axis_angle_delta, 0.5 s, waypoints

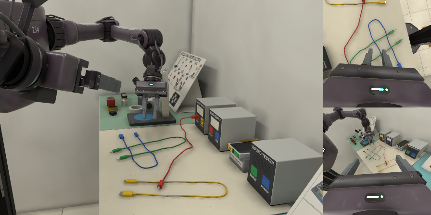R 396 -257 338, 20 92 -34, 97 -24 -7, 110. L 427 202 119, 0 -46 -89, -100 1 0, 27. Base. Camera 590 -699 433, -13 95 -30, 99 13 0

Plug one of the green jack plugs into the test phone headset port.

right position: 0.0 0.0 0.0
left position: -3.0 -5.6 -2.1; rotation: -0.07 0.03 -1.00 33.4
base: 0.0 0.0 0.0
